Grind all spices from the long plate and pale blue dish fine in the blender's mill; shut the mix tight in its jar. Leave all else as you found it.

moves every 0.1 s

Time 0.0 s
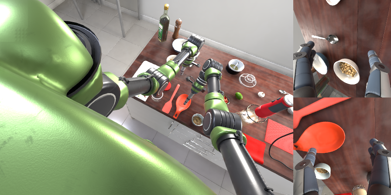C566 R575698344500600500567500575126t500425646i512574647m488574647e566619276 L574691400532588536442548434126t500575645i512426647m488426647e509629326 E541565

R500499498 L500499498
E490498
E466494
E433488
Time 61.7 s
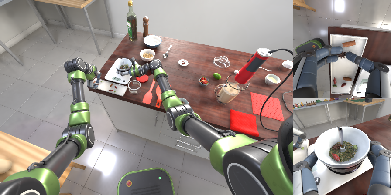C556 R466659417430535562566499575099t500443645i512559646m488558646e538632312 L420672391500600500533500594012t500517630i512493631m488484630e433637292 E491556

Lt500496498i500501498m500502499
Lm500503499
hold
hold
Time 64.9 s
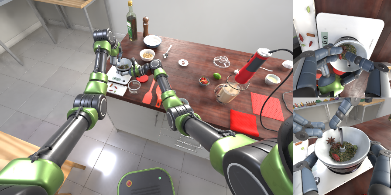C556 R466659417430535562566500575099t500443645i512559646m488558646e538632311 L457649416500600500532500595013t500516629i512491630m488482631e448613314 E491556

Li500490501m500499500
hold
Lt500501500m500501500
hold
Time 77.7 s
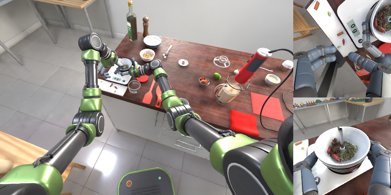C556 R466659417430535562566500575099t500443645i512559646m488558646e538632312 L452646385491600497587510549026t500522629i512479631m488479631e443628303 E491556

L501539474498524502500
L501541474498524502500
L500543477498521502500
L500541482498516502500
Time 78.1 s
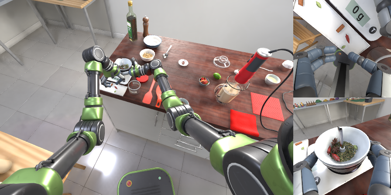C556 R466659417430535562566500575099t500443645i512559646m488558646e538632312 L452659378488599497596513525026t500522629i512479631m488479631e444635296 E491556

L500530488499510501500
hold
L501506497
hold
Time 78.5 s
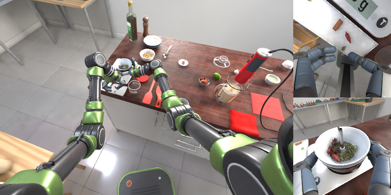C556 R466659417430535562566500575099t500443645i512559646m488558646e538632312 L452666376487599498597513519026t500522629i512479631m488479631e444637292 E491556

hold
hold
L500500498t500499500i500501500m500501500
L499506497500500501500t500495500i500505500m500506500
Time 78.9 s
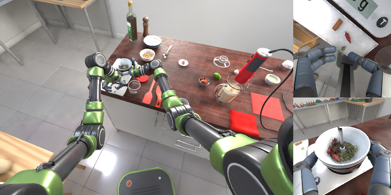C556 R466659417430535562566500575099t500443645i512559646m488558646e538632312 L452666376487599498597513519025t500522629i512479631m488479631e444637292 E491556

L499513495
L499516495t500498500i500502500m500502500
L500515496t500498499i500502499m500502499
L500509497t500500501i500501500
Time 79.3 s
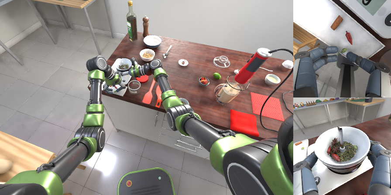C556 R466659417430535562566500575099t500443645i512559646m488558646e538632312 L452670375486599497597514519018t500518629i512483631m488484631e444639290 E491556

Lt500498499i500502499m500503499
Lt500496498i500503499m500504499
L500500499t500495497i500504498m500504498
Lt500500501i500500501m500499501
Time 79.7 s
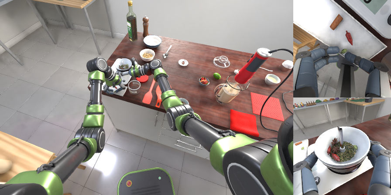C556 R466659417430535562566500575099t500443645i512559646m488558646e538632312 L452671375486599497597514519010t500514627i512486629m488488629e444639290 E491556

Li500499501m500498501
hold
Lt500497501i500504501m500504501
L500500499t500496500i500505500m500505500
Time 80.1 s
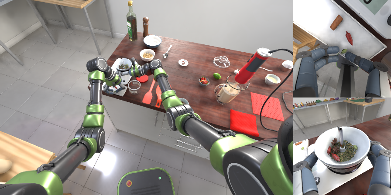C556 R466659417430535562566500575099t500443645i512559646m488558646e538632312 L452671375486599498597514519012t500515629i512486631m488486631e444639290 E491556

Lt500495500i500505500m500505500
Lt500495500i500505499m500506499
Lt500496501i500505500m500505500
Lt500496500i500505500m500505500
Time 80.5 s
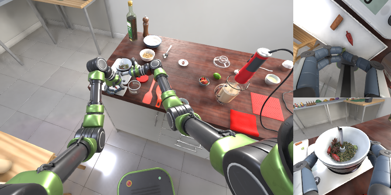C556 R466659417430535562566500575099t500443645i512559646m488558646e538632312 L451672375486599498597514519000t500508629i512492631m488493631e444639290 E491556

Lt500500499i500499500m500500499
L501500499t500497499i500502499m500502499
Lt500497498m500502498
Lt500497499
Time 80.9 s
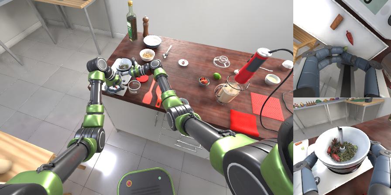C556 R466659417430535562566500575099t500443645i512559646m488558646e538632312 L452672375486599498597514519000t500506628i512494630m488494630e444639290 E491556

L500500498t500499500m500502500
L500501498
hold
L500501499m500502499
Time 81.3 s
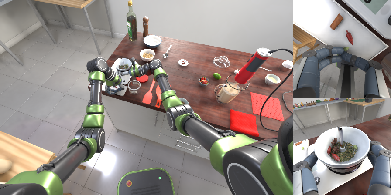C556 R466659417430535562566500575099t500443645i512559646m488558646e538632312 L452672375486599498597514519000t500506629i512495630m488494631e444639290 E491556

hold
Lt500498499
Li500501500m500503499
Li500502499m500503498
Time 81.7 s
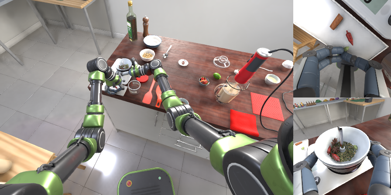C556 R466659417430535562566500575099t500443645i512559646m488558646e538632312 L452672375486599498597514519000t500506628i512495630m488494631e444639290 E491556

Lt500497498
Lm500504498
hold
Lt500497499
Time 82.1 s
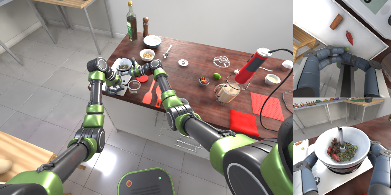C556 R466659417430535562566500575099t500443645i512559646m488558646e538632312 L452672375486599498597514519000t500506628i512496629m488494631e444639290 E491556

hold
hold
L500493499
L500481499
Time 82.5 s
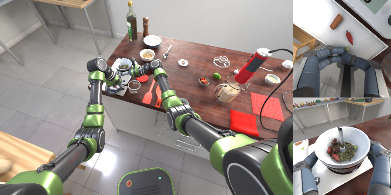C556 R466659417430535562566500575099t500443645i512559646m488558646e538632312 L452671375486599497597514519000t500506629i512496629m488494631e444639290 E491556

L502471502500496500500
L505467507500491500500t500499499m500503498
L508469514500485500500i500500501m500502499
L511474518500481500500t500498499
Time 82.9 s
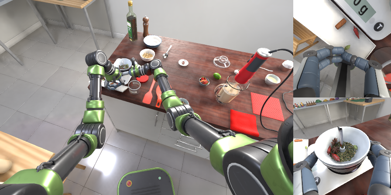C556 R466659417430535562566499575099t500443645i512559646m488558646e538632312 L453662378486599496595514529000t500506629i512496630m488495630e444637293 E491556

L512477521500478500500m500502499
L513480522500477500500t500498499i500501499m500502499
L513481523500477500500t500497499i500502499m500503499
L513481523500477500500t500497498
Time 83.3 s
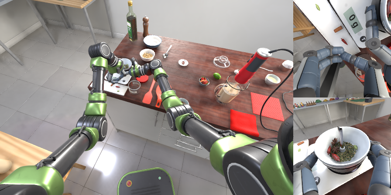C556 R466659417430535562566500575099t500443645i512559646m488558646e538632312 L457656384488599492586514549000t500505628i512495630m488496630e446631299 E491556

L512481523500477500500i500502499
L513481523501477500500t500498499
L513482524501478500500
L513484525501479500500t500499500i500501500m500501499
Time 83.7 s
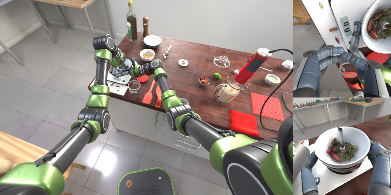C556 R466659417430535562566500575099t500443645i512559646m488558646e538632312 L461650393490599489569515571000t500505628i512496630m488496630e449625305 E491556

L512488528500482500500
L513492531500485501500t500499500
L513497536501490501500
L514502541m500501500
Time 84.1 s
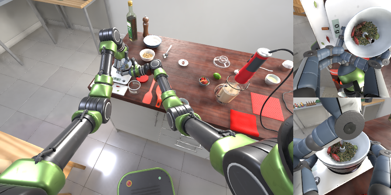C556 R466659417430535562566500575099t500443645i512559646m488558646e538632312 L466648404492599487556515581000t500505629i512496630m488496630e452616312 E491556

L511504535501498500500
L507503522
hold
hold
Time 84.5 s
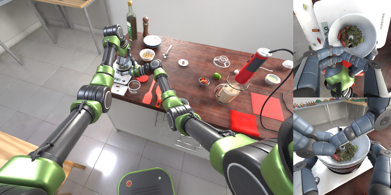C556 R466659417430535562566500575099t500443645i512559646m488558646e538632311 L468649411492599487555515582000t500505629i512496630m488495631e454605318 E491556

hold
hold
hold
hold
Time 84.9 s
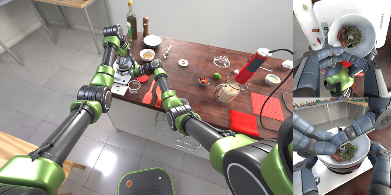C556 R466659417430535562566500575099t500443645i512559646m488558646e538632311 L468649412492599488555515582000t500505629i512496630m488495631e454606318 E491556

hold
hold
hold
hold
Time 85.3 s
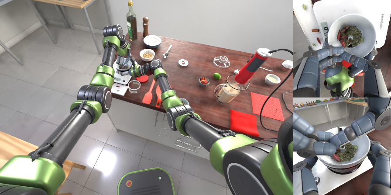C556 R466659417430535562566500575099t500443645i512559646m488558646e538632311 L468649411492599488555515582000t500505629i512496630m488495631e454606318 E491556

hold
hold
hold
hold
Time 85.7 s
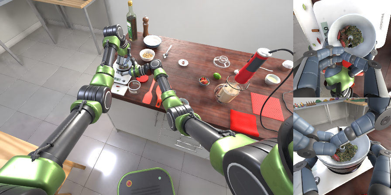C556 R466659417430535562566500575099t500443645i512559646m488558646e538632311 L468649411492599488555515582000t500505629i512496630m488495631e454606318 E491556

hold
hold
hold
hold
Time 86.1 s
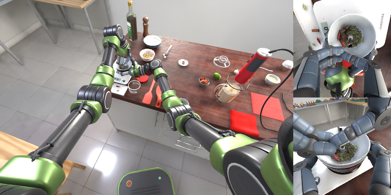C556 R466659417430535562566500575099t500443645i512559646m488558646e538632311 L468649411492599488555515582000t500505629i512496630m488495631e454606318 E491556

hold
hold
hold
hold
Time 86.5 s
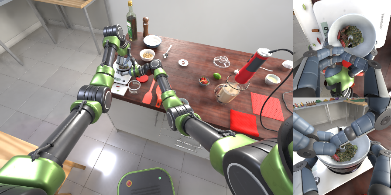C556 R466659417430535562566500575099t500443645i512559646m488558646e538632311 L468649411492599488555515582000t500505629i512496630m488495631e454606318 E491556

hold
hold
hold
Rm500475501
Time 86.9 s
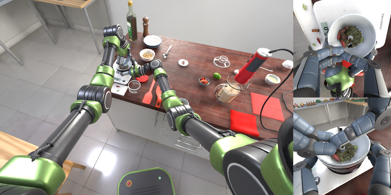C556 R466659417430535562566500575099t500443645i512559646m488558646e538632311 L468649411492599488555515582000t500505629i512496630m488495631e454606318 E491556

hold
hold
hold
hold
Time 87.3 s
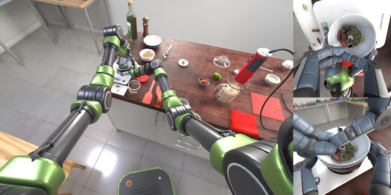C556 R466659417430535562566500575099t500443645i512559647m488558646e538632311 L468649411492599488555515582000t500505629i512496630m488495631e454606318 E491556

hold
hold
hold
hold
